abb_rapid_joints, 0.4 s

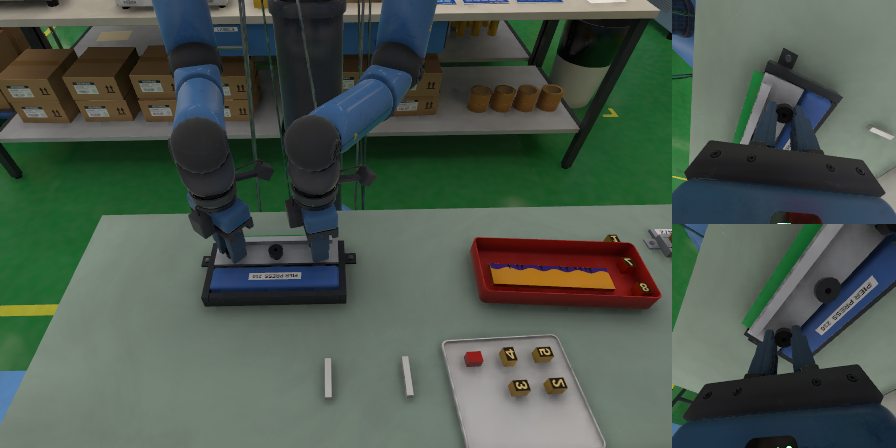R joints -16 2 102 0 -104 55, 435 -116 63, 0 1 -100, 64 77 1, 23. L joints -27 7 97 0 -103 -47, 432 34 64, 0 0 -100, 96 26 0, 23. Torso joints 743. Base. Camera 889 68 631, -67 0 -74, 0 100 0
T_ROB_R: MoveAbsJ [-15.5,2.2,101.8,0.3,-103.7,55.4], vmax, fine, tool0;
T_ROB_R: g_MoveTo 23.0;
T_ROB_L: MoveAbsJ [-27.3,6.5,96.7,0.2,-103.2,-47.5], vmax, fine, tool0;
T_ROB_L: g_MoveTo 23.0;
Set_torso [743.3];
Set_base [0.0,0.0,0.0];

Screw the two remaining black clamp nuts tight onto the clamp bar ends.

T_ROB_R: MoveAbsJ [-15.6,2.1,101.7,0.0,-103.5,111.1], vmax, fine, tool0;
T_ROB_R: g_MoveTo 0.1;
T_ROB_L: MoveAbsJ [-27.3,6.5,96.6,0.0,-103.3,-103.1], vmax, fine, tool0;
T_ROB_L: g_MoveTo 0.0;
